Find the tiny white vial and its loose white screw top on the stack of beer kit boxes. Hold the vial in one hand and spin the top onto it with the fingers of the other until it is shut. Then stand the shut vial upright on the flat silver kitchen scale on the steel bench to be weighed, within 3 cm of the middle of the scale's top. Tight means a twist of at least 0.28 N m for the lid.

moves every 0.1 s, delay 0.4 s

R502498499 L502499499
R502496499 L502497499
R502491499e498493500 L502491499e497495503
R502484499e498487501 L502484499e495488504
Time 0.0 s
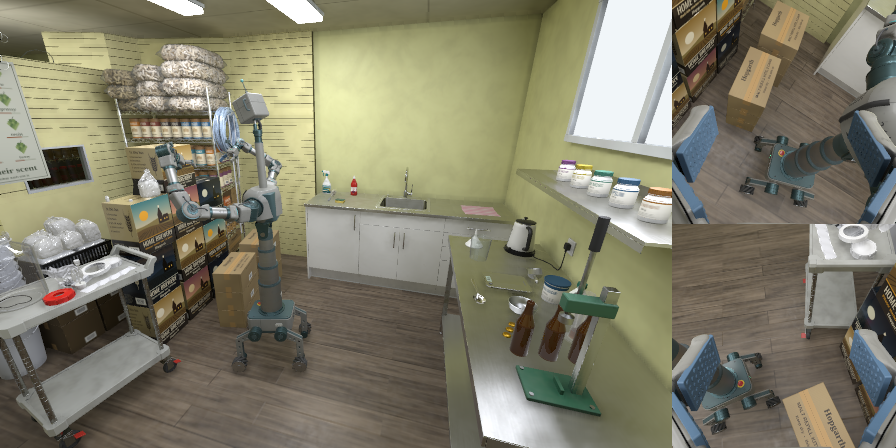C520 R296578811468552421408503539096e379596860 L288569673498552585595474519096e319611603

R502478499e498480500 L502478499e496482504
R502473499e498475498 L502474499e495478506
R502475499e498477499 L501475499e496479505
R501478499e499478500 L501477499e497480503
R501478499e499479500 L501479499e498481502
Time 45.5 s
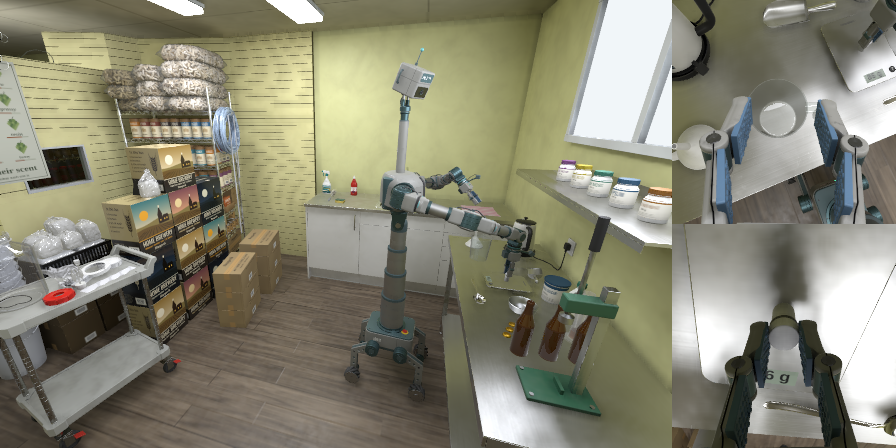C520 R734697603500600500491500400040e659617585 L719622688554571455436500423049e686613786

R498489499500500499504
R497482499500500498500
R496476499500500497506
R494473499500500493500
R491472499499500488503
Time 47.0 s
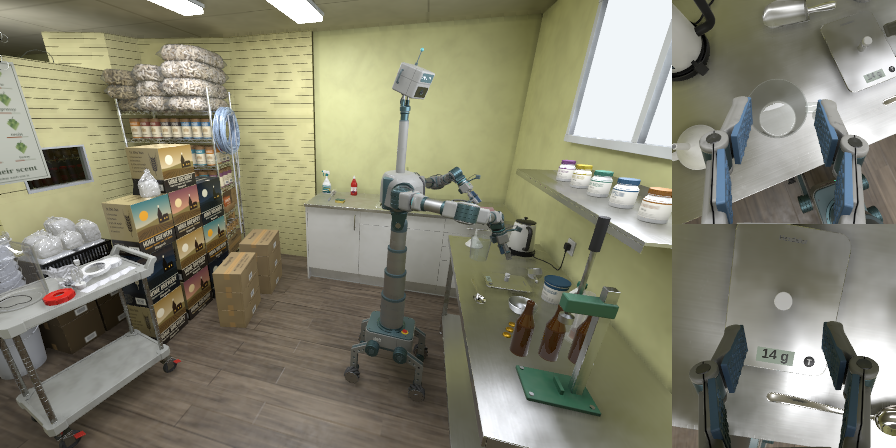C520 R724666604548588495491500400058e640598557 L719622688554571455436500423049e686613787

hold
hold
hold
hold
hold
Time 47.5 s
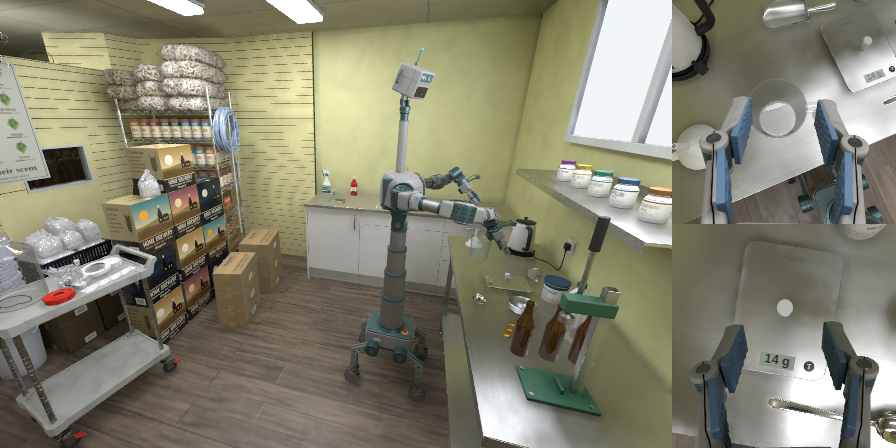C520 R722664604553585495491500400058e637597554 L719622688554571455436500423049e686613787

hold
hold
hold
hold
hold
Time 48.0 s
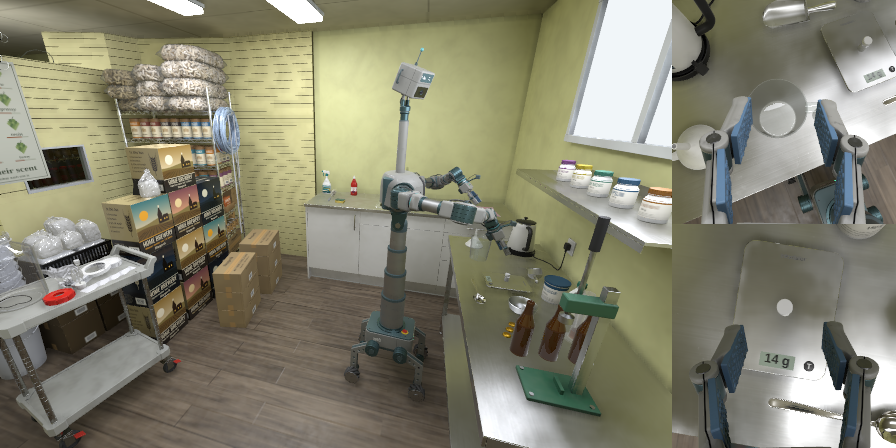C520 R722664604553585495491500400058e637597554 L719622688554571455436500423049e686613787

hold
hold
hold
hold
hold
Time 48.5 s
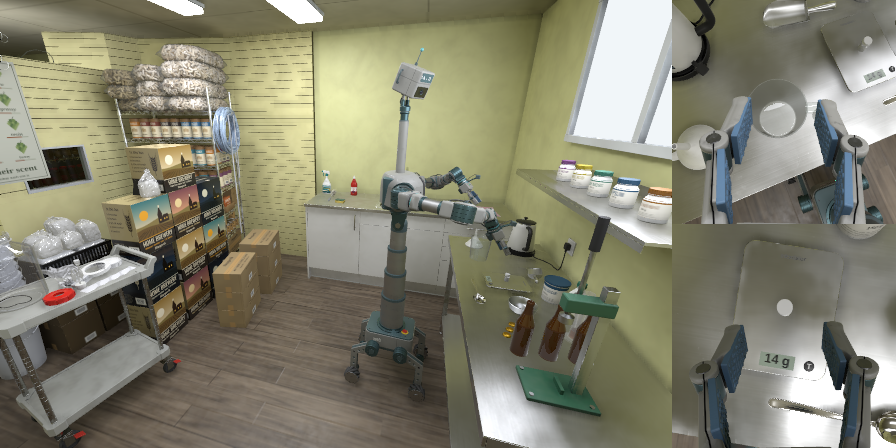C520 R722664604553585495491500400058e637597554 L719622688554571455436500423049e686613787

hold
hold
hold
hold
hold
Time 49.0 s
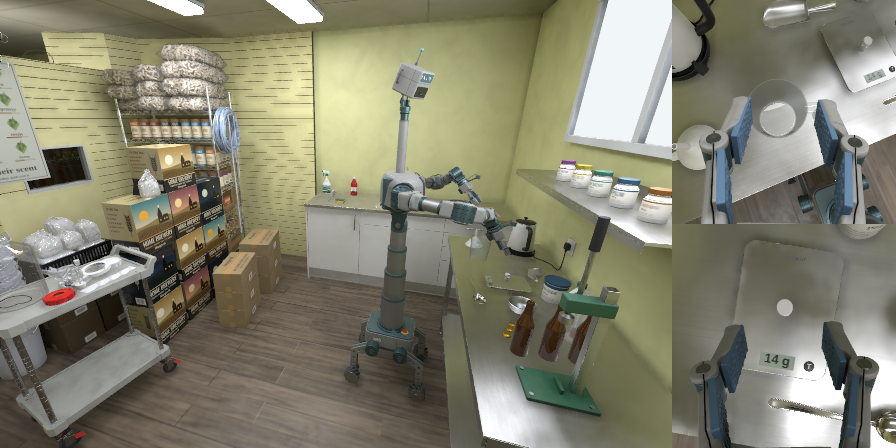C520 R722664604553585495491500400058e637597554 L719622688554571455436500423049e686613787

done
